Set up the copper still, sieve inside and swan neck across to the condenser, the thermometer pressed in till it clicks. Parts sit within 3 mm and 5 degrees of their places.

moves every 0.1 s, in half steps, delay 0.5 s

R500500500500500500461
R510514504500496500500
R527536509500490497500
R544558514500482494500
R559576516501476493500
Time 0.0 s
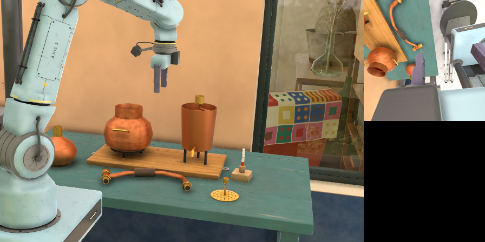C516 R491580619500600500480500402072e433510565

R569584520502476491500
R570586521502476491500
R569584520502474491500
R570586521502474491500
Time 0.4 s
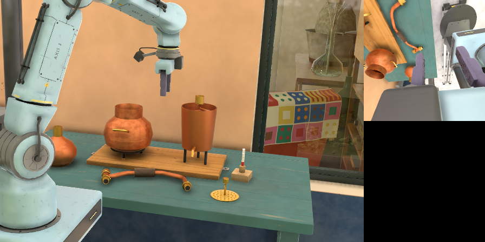C516 R495586621501600500486500401042e435511567

R567588521501474490500
R567590521501472490500
R564592519502474491500
R562592519502474491500
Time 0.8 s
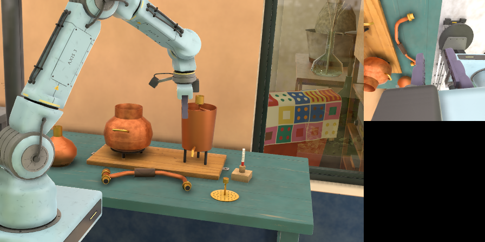C516 R509604625506600502505501400033e448517575

R557592518501474490500
R553594516501476490500
R542582514502480491500
R529562510503484494500
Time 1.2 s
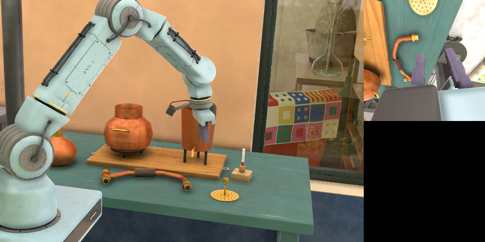C516 R524624630512599505525502403033e462528582

R517538505501488496500
hold
R501500501
hold
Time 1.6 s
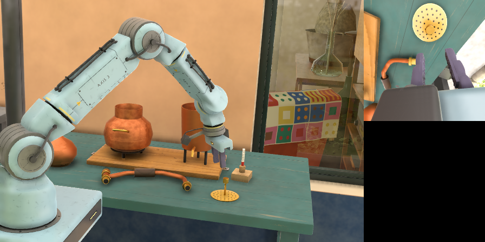C516 R537646634517598509544500410033e478545588

hold
R504510504
R512526508
R514536505
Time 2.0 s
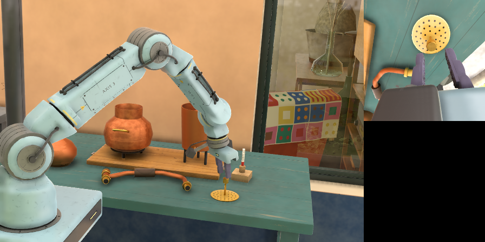C516 R539651634518598510549500413033e481548589

R513536498
R510526495
R504514498
R500504500
hold
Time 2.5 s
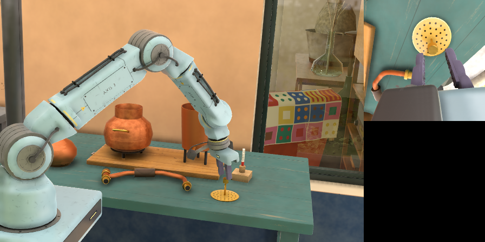C516 R541655635518598510549500413033e484552590

hold
R500500500500500500467
hold
hold
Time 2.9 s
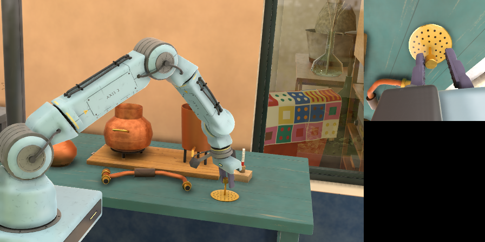C516 R542659635518598510549500413033e485555591

hold
hold
hold
hold
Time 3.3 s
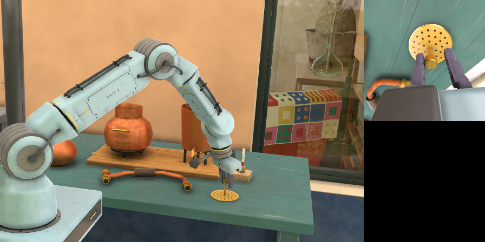C516 R542660635518598510549500413027e485555591

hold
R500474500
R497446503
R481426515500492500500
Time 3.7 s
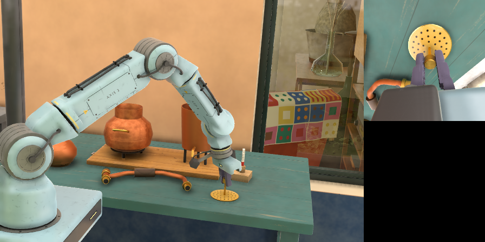C516 R542660635518598510549500413017e485555591

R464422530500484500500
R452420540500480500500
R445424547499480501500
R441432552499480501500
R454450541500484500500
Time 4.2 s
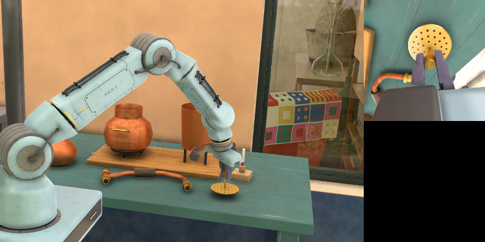C516 R540650636518598511551500414017e482549589

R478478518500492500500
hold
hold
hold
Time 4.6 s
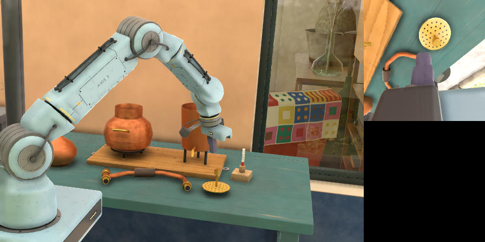C516 R530635645516598513562500421000e475541589

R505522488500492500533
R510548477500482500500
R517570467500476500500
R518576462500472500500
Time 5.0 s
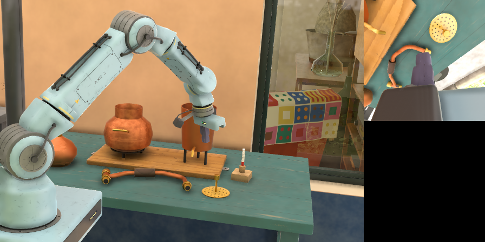C516 R526630648515598513566500425000e471538589

R516568465500476500500
R513548477501484499500
R505522488501492499500
R501508496500496500500
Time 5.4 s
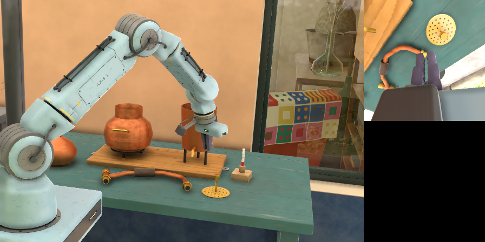C516 R528639644514598515574500433018e476542587

hold
hold
R507516507500502500500
R513534512
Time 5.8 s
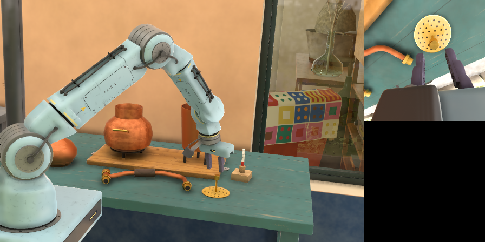C516 R531650639512598517582500443033e483546584

R514542508
R513534501
R508522500
R503510500
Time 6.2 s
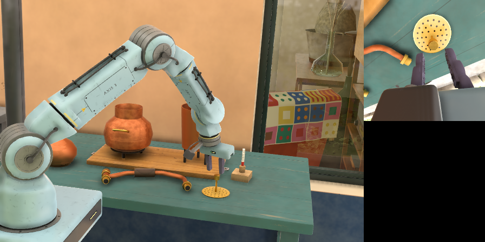C516 R531652639512598517583500444033e484548584

hold
R500500500
hold
R500500500499500501467
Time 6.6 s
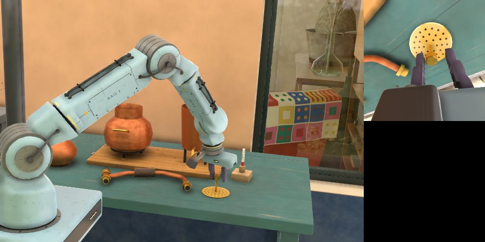C516 R534659640512598517582500443033e487553586

hold
hold
hold
hold
hold
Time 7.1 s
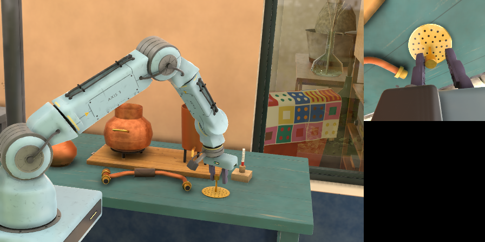C516 R534659640512598517582500443033e487554586

hold
hold
R500474500
R497444503
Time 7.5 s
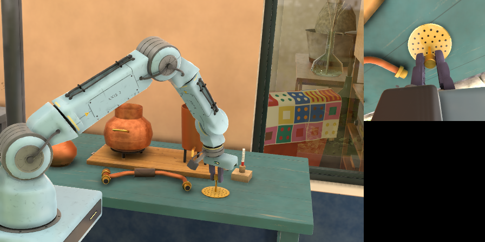C516 R534659640511598517582500443017e487554586

R481422515500496500500
R464416530500492500500
R454416541500490500500
R445420547500490500500
R443428550500490500500
R438428555500488500500
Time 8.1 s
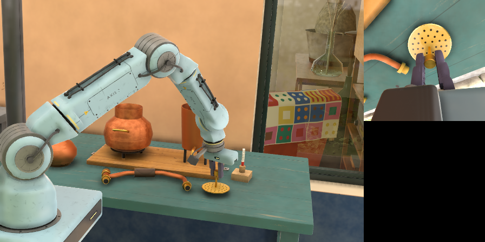C516 R534651641511598517583500444017e484548585

R436434558500488500500
R432442559500488500500
R430446561500488500500
R430450561500490500500
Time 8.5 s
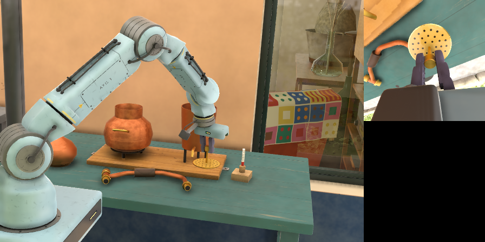C516 R524636649510598517586500449017e476541586

R426456565500490500500
R425462567500488500500
R423464568500488500500
R421468568500490500500
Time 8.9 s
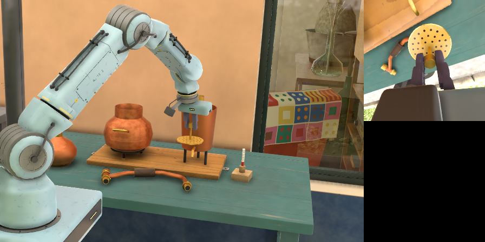C516 R510621661509598518590500457017e467535589

R419474570501490501500
R422480570500488500500
R425486567500490500500
R426490565500490500500
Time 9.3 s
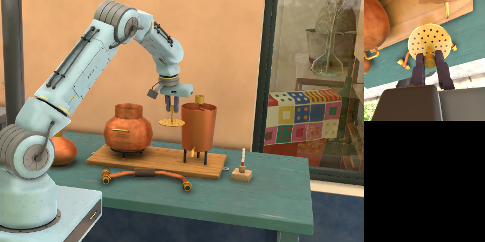C516 R494611675507598519594500465017e458533595

R438494552500492500500
R459496536500494500500
R481498518
hold
